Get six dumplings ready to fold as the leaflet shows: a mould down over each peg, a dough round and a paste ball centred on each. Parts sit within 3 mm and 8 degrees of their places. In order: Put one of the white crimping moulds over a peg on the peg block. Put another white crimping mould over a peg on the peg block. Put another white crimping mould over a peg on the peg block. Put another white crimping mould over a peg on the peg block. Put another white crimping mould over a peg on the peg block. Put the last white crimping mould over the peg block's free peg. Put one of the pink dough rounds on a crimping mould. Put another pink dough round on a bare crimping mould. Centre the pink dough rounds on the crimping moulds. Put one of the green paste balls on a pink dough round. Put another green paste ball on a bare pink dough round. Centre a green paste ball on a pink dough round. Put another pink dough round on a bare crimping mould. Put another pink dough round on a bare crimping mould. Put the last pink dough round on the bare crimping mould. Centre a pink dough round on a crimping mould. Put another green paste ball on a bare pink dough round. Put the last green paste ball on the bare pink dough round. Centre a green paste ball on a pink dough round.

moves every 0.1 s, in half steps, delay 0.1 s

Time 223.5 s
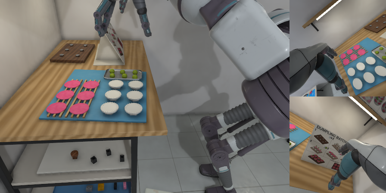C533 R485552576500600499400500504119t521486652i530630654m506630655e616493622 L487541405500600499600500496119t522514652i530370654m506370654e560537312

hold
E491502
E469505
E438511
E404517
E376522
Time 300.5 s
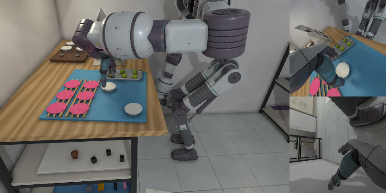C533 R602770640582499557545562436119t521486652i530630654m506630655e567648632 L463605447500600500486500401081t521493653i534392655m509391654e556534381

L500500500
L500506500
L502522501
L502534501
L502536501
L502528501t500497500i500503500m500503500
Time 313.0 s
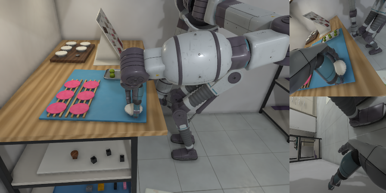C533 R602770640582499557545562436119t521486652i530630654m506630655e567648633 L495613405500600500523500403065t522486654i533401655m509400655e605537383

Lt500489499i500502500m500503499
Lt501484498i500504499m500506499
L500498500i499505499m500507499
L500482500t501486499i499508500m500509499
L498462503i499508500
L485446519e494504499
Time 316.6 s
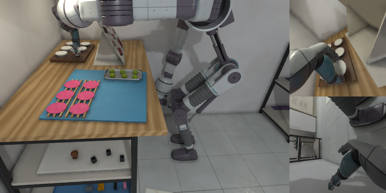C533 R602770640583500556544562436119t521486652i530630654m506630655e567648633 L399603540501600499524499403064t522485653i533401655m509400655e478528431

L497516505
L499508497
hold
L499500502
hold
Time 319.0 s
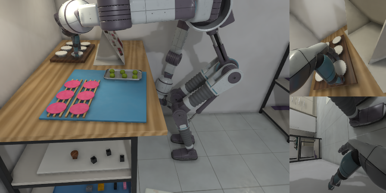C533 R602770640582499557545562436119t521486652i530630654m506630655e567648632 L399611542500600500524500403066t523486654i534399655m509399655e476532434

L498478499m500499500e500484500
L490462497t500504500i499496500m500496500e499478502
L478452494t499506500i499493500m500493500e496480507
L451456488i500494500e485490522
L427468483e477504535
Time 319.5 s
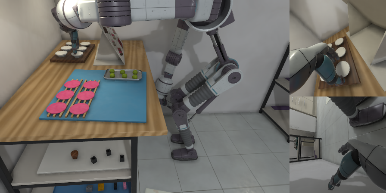C533 R602770640582499557545562436119t521486652i530630654m506630655e567648632 L396603541499600500524500403075t522490654i533395655m510395655e476529434

L412486480e470512548
L410494480e469512554
L423500481500500500500e474512550
L441498487
L464500491
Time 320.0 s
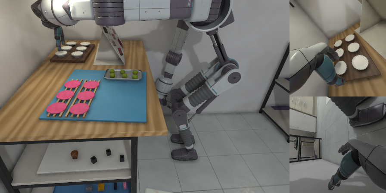C533 R602770640583500557544562436119t521486652i530630654m506630655e567648633 L377599536500600500524500403080t522492654i534392655m510392655e469531446

L480500495
L490500497
hold
L500500500
hold
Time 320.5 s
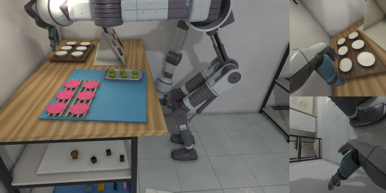C533 R602770640582499557545562436119t521486652i530630654m506630655e567648633 L370599534500600500524500403080t522492654i534392655m510392655e467533450

hold
Lt499502500i498497500m499506498
Lt500509501i495489501m498527488
Lt500516499i492487500m498544467
Lt500516498i492485498m500543453
Lt500512498i497489498m498524457
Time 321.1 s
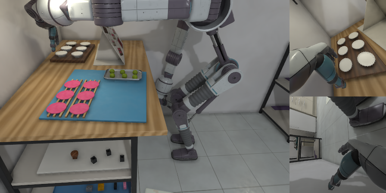C533 R602770640582499557545562436119t521486652i530630654m506630655e567648633 L370598534500600500524500403079t521505654i528379655m508430630e467532450

Li497493498m501508474
Li496499499m501502489
Lm501501495
L501500498t500494501i498501500
L514500487t500491501i500504501
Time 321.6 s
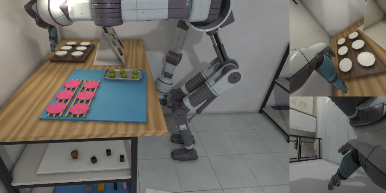C533 R602770640582499557545562436119t521486652i530630654m506630655e567648633 L370598534500600500524500403084t521513652i521371653m508446594e467532450

L530500476t500489501i500507502
L547498458t500490500i500510501e531490437
L560498447t500490500i500511501e542490423
L572500435500502500500t500489500i500510500e553492413
L577506427501506498500t500490500i500510500e556498415
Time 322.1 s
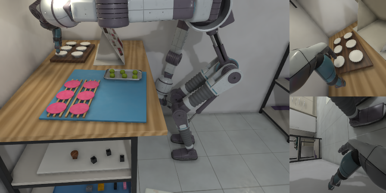C533 R602770640582499557545562436119t521486652i530630654m506630655e567648633 L381598525499600500524500403061t522496653i521385655m508446593e474531437

L575506421501508498500t500490495i500510499e562504416
L570508418501510498500t501489487i500510493e563508423
L563512414501512498500t502491484i501510488e559508433
L559514409499512497500t502494487i503509484e562508436
L554520406499512497500t501494492i503509488e557512445
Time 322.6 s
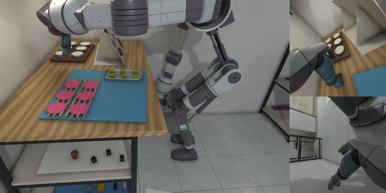C533 R602770640582499557545562436119t521486652i530630654m506630655e567648633 L400600503499600500516500401034t523479639i522403645m508446593e490531416

L546522404499512497500t500492496i502509493e557512450
Re500500500 L541522401499510497500t500492498i501509498e554512455
L536526398499510497500t500500499i500500499e553512459
L528526399501512498500t500499499i500500499m500500498e544510468
L525530401499512497500t500504500i500503500m500499500e541512473
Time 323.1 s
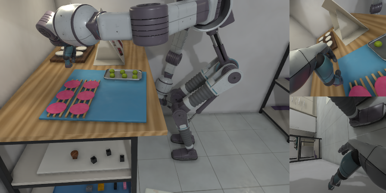C533 R602770640582499557545562436119t521486652i530630654m506630655e567648632 L412606478499600500506500400022t524471633i525413635m508446593e506534402

L518526416498510499500t500499500e530510480
L512518435498506499500t500496500m500500501e521504487
L508512458i500501500
L504506477t500497500
L502506489i500503499m500500499
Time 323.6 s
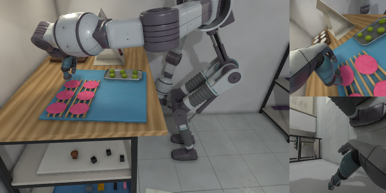C533 R602770640583499557545562436119t521486652i530630654m506630655e567648632 L416611460500600500500500400017t524468633i526417635m508446593e514536397

Lt500501500i500501500m501500500
L500504500t501500500m501500500
Lt500499500i500498500m500500501
Li500499500m499500500
hold
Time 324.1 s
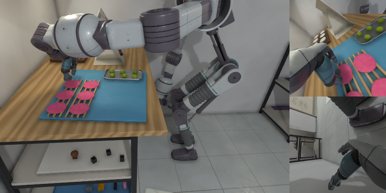C533 R602770640582499557545562436119t521486652i530630654m506630655e567648632 L416612459500600500500500400016t524468633i526418635m509446593e515537397

hold
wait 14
L498514499
L497528498
L497532498
L498524499
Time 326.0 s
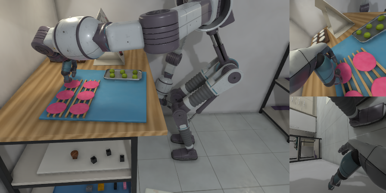C533 R602770640582500557544562436119t521486652i530630654m506630655e567648632 L416615459500600500500500400015t524467633i526417635m508446593e514538397

L502516501500502500500
L502510501
hold
hold
hold
L500504500
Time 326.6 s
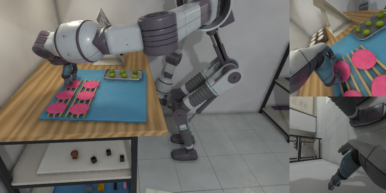C533 R602770640582499557545562436119t521486652i530630654m506630655e567648632 L416619459500600500499500400015t524467633i526417635m508446593e513540398

L498508499
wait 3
L500504500
L500506500t500499501i500501501
Lt500496500i500504500
Li500505500
Lt500496500i501505500
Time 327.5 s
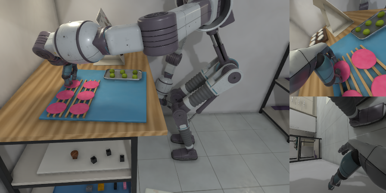C533 R602770640582500557544562436119t521486652i530630654m506630655e567648632 L416620459500600500499500400013t524466633i526418635m508446593e513540398

Li501504501
Li501504501
Lt499498500i500505500
Lt499497500i500505500
Lt500497500i500505500
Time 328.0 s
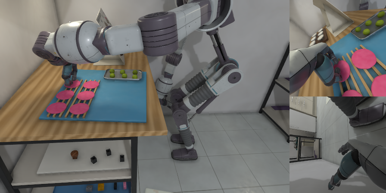C533 R602770640582500557544562436119t521486652i530630654m506630655e567648632 L416620459500600500499500400005t524461633i527427635m508446593e513540398

Lt500496501i501505501
Lt500496501i501505501
Lt500496501i501505500
Lt500496500i501505499
Lt500496500i500505498
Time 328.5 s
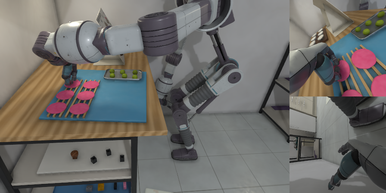C533 R602770640582500557544562436119t521486652i530630654m506630655e567648632 L416620459500600500499500400000t524457633i528434636m508446593e513540398

Lt500496500
Lt500500501i500501499
Lt500498499i500503498m500500498
Lt501496498i501505497m500501496
hold
L500500500m500500496
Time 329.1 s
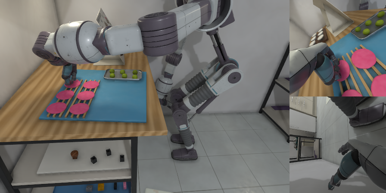C533 R602770640582500557544562436119t521486652i530630654m506630655e567648632 L416620459500600500499500400000t524456632i528436635m508446591e513540398

L500494500t500496499m500500496
L501486498m500500496
L501478494m500500496e505486496
L501464482m500500496e511482493
L499450474500498500500m500500496e511482493
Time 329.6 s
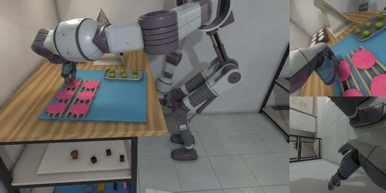C533 R602770640582500557545562436119t521486652i530630654m506630655e567648633 L416616458500600500499500400000t524455633i528436635m508446584e514539397

Re498498496 L496428486500492500500m500500497e515476490
L494414518501484498500m500499497e511472493
L486420577500476500500e494476503
L473438635500472500500m500498499e467478520
L463462677500470500500e437478542
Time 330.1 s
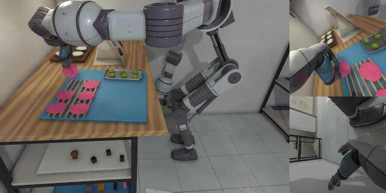C533 R602770640582500557545562436119t521486652i530630654m506630655e567648633 L414597465500600500513500401000t524455633i528436635m508445579e516532396

L456478701502468501500e418476559
L455486711503466502500e407476573
L456490712503466502500e400470590
L458490713502468504500e396462609
L459492712502468504500e396456625
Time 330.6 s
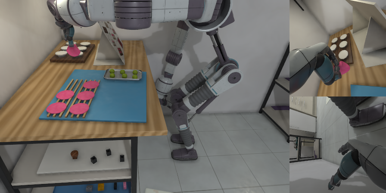C533 R602770640582500557544562436119t521486652i530630654m506630655e567648633 L401592518501600500542500409000t524455633i528436635m508444579e493525413

L461498697502468504500e409458630
L466500676502468504500e423462629
L472500645502472504500e439470615
L473502619502480504500e454480600
L460514594502490504500
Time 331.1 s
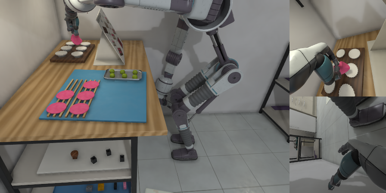C533 R602770640583500556544562436119t521486652i530630654m506630655e567648633 L392591564500600501565501424000t524455633i528436635m508444579e470515446

L444526581501496503500
L440538569
L443536564e474530582
L447528560
L450520559
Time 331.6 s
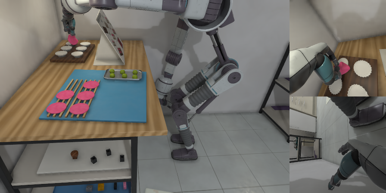C533 R602770640583500556544562436119t521486652i530630654m506630655e567648632 L379597582500600501567501426000t524455633i528436635m508444579e460520470

L453530554
L457542547
L468556535e493538556
L477558524e497536542
L489546512e499528522
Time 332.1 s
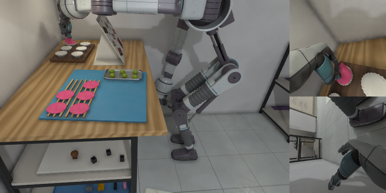C533 R602770640583500556544562436119t521486652i530630654m506630655e567648632 L368606595500600501567501426000t524455633i528436635m508444579e457530489

L496532502
L498514499
hold
hold
hold
Lt500497499i500503498m500501501
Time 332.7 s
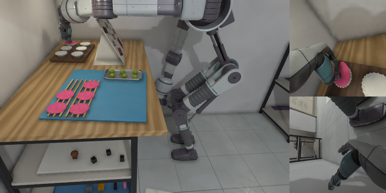C533 R602770640582499557545562436119t521486652i530630654m506630655e567648632 L366613596499600501567502426000t524455633i528436635m508444579e456534492

Lt500500499i500497499m500501506
Lt500504500i499490500m500501510
Lt500505501i499488500m500501511
Li499491501
Lt500503501m500500504
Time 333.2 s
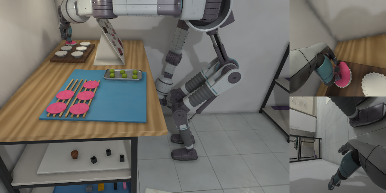C533 R602770640582499557545562436119t521486652i530630654m506630655e567648632 L366613596499600501567502426001t524458632i527427635m508446589e456534492

hold
hold
L498498503
L492494509t500502501
L489490515
L488486514t500499500
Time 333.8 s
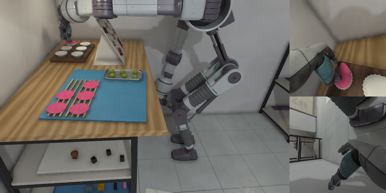C533 R602770640582499557545562436119t521486652i530630654m506630655e567648632 L365612598499600501567502426006t524461634i527423636m508446592e456534493

L491480511500502500500
L495478504500508500500
L498470496500514500500
L497456489500518500500
L491452479500520500500e501490491
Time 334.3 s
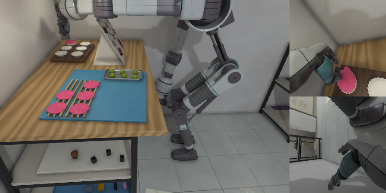C533 R602770640582499557545562436119t521486652i530630654m506630655e567648632 L363605599499600501561502421005t524460634i527423636m508446592e456535496

L487464467500522500500
L488480465500520500500
L492494474501516498500
L495500485501510498500
hold
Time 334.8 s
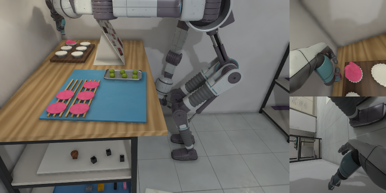C533 R602770640582499557545562436119t521486652i530630654m506630655e567648633 L361599592499600502548502412005t524460634i527423636m508446592e456535494

hold
hold
L511508502
L524518502
L537532503
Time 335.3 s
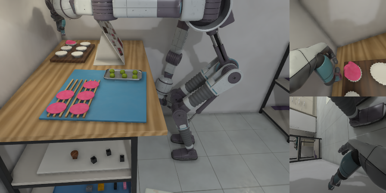C533 R602770640582499557545562436119t521486652i530630654m506630655e567648633 L362600592499600502546502411005t524460634i527423636m508446592e456536493

L544540504e505504464
L535548507500500500500e505508475
L519546504
L508538502
L502522501
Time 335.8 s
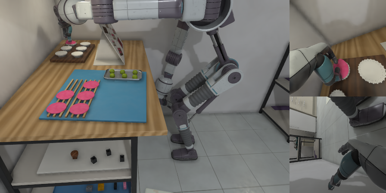C533 R602770640583499557544562436119t521486652i530630654m506630655e567648632 L370610593499600502547502412005t524460634i527423636m508446592e457539487

L500512500
L501512498
L503510495t500501500
L507508492
L508508491
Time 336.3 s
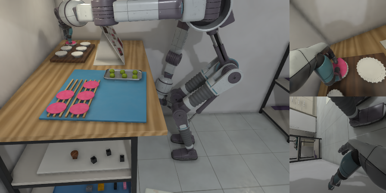C533 R602770640582500557544562436119t521486652i530630654m506630655e567648632 L370613593499600502546502411005t524459633i527423635m508446592e457541487

L509508489
L507508488i499501500
L507508488t500502501
L505508491
hold
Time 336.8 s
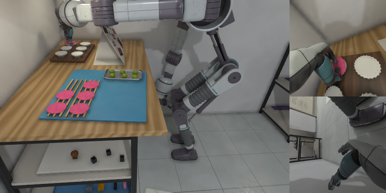C533 R602770640582500557545562436119t521486652i530630654m506630655e567648632 L372613591499600502546502411005t524459633i526423635m508446593e458540483

hold
L499500497t500503501
L499490497
L499480497
L501472494t500502500i500498500e502478489
L506468473500502500500t500504500i499495500e504476470
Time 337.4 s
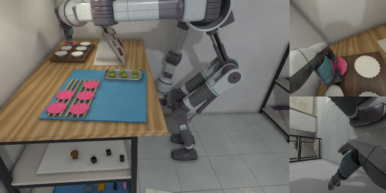C533 R602770640582499557545562436119t521486652i530630654m506630655e567648632 L372611590499600502546502411007t524462634i526423635m508446593e458539482

L510470446500504500500t500505500i499494500e509482445
L514480416500508500500e514492423
L514490395500510500500e522500409
L517498385501510498500e527508405
L519500386499510497500e532508408
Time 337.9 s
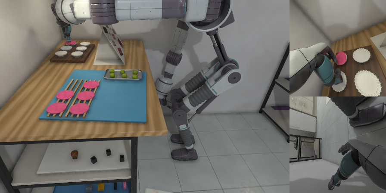C533 R602770640582499557545562436119t521486652i530630654m506630655e567648633 L375605574498600501542502409015t524467633i526417635m508446593e461536466

L519500386499510497500e534510413
L519500386498510499500e536510417
L521502387499510497500e539510421
L521502387499512497500e540510426
L524504387499512497500e545510426
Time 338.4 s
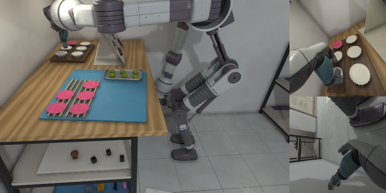C533 R602770640582499557545562436119t521486652i530630654m506630655e567648632 L381605544498600501534502406015t524467633i526417635m508446593e471538443

L524502387498510499500e544508431
L525504388498510499500e544508435
L527506389499510497500e548506437
L529506390499510497500e548506440
L529504390501510498500e549504443
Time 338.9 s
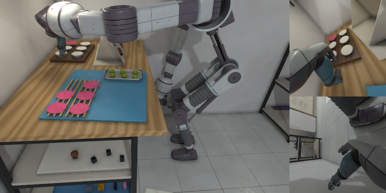C533 R602770640582499557545562436119t521486652i530630654m506630655e567648632 L388606514499600501525501403015t524467633i526417635m508446593e483540424

L532508389499510497500e549502447
L533508390498510499500
L535510391498512499500
L538510390499512497500e551504455
L537508392499510497500e549498459
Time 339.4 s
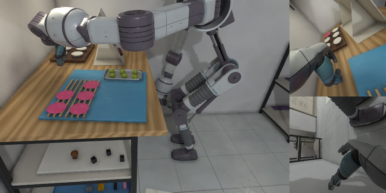C533 R602770640582499557545562436119t521486652i530630654m506630655e567648633 L396607488499600501517501401015t524467633i526417635m508446593e497541410

L539510393498510499500e551496460
L540512394498510499500
L540512391499510497500
L539510393499510497500
L536510398498510499500e539496476
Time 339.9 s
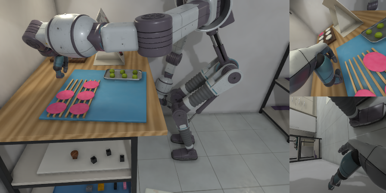C533 R602770640582499557545562436119t521486652i530630654m506630655e568648633 L408610457499600501506501400015t524467633i526417635m508446593e511542399

Re497500494 L531510414498508499500e532494481
L525508433498506499500e521498487
Re505502507 L517508459e513500494
L507504476
L503506490
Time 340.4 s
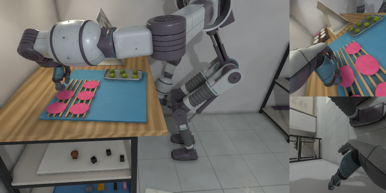C533 R602770640582499557544562436119t521486652i530630654m506630655e567648632 L416612437499600500500500400015t524467633i526417635m508446593e520541394

L499504497
hold
hold
hold
hold
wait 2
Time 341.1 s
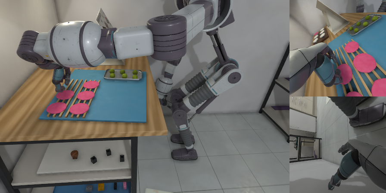C533 R602770640582499557545562436119t521486652i530630654m506630655e567648633 L416613435500600500500500400015t524467633i526417635m508446593e520541394

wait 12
L498516499
L498530496
L498532496
L499524497
L500516500
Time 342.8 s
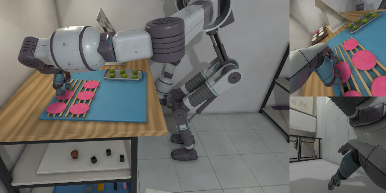C533 R602770640582499557545562436119t521486652i530630654m506630655e567648633 L416618435500600500500500400015t524467633i526417635m508446593e519543395

L500510500t500498500i500502500
L500506500t500495500i501505500
hold
Li501505500
Li500505500
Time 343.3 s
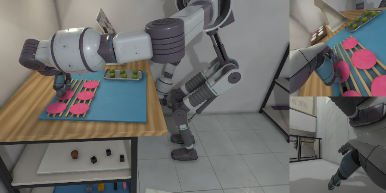C533 R602770640582500557545562436119t521486652i530630654m506630655e567648633 L416620435500600500500500400010t524464633i526421635m508446593e519544395

Li500505500
Lt500498500i500505500
Lt500497500i501505500
Lt500496500i501505500
Lt500496500i501505500
